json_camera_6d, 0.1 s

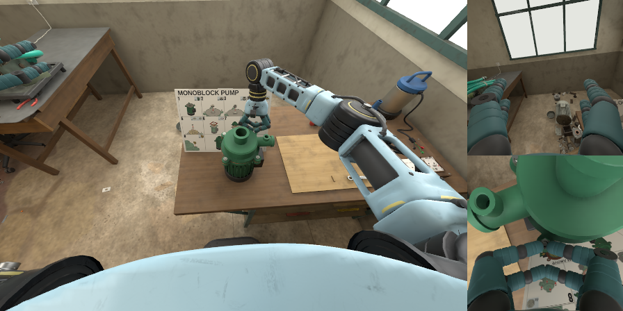R 84 -98 635, 1 76 64, -97 -16 20, 3, tips 19 -10 109, 19 10 108, -19 5 107, -19 -5 107. L -457 -192 296, -12 -80 59, 98 -2 18, 112, tips 19 66 131, 19 -66 131, -19 -66 131, -19 66 131. Base. Camera 674, 0 -54 -84
{"right": {"position": [0.084, -0.098, 0.635], "rotation": [-0.255, 0.625, -0.738, -0.967, -0.159, 0.199], "gripper": 0.003, "thumb": [0.019, -0.010, 0.109], "index": [0.019, 0.010, 0.108], "middle": [-0.019, 0.005, 0.107], "ring": [-0.019, -0.005, 0.107]}, "left": {"position": [-0.457, -0.192, 0.296], "rotation": [0.131, -0.602, -0.788, 0.984, -0.016, 0.176], "gripper": 0.112, "thumb": [0.019, 0.066, 0.131], "index": [0.019, -0.066, 0.131], "middle": [-0.019, -0.066, 0.131], "ring": [-0.019, 0.066, 0.131]}, "base": [0.000, 0.000, 0.000]}

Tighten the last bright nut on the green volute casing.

{"right": {"position": [0.092, -0.096, 0.632], "rotation": [-0.705, 0.465, -0.536, -0.709, -0.450, 0.543], "gripper": 0.000, "thumb": [0.019, 0.007, 0.093], "index": [0.019, -0.012, 0.085], "middle": [-0.019, -0.015, 0.084], "ring": [-0.019, 0.014, 0.085]}, "left": {"position": [-0.457, -0.193, 0.296], "rotation": [0.130, -0.603, -0.787, 0.984, -0.016, 0.175], "gripper": 0.112, "thumb": [0.019, 0.066, 0.131], "index": [0.019, -0.066, 0.131], "middle": [-0.019, -0.066, 0.131], "ring": [-0.019, 0.066, 0.131]}, "base": [0.000, 0.000, 0.000]}
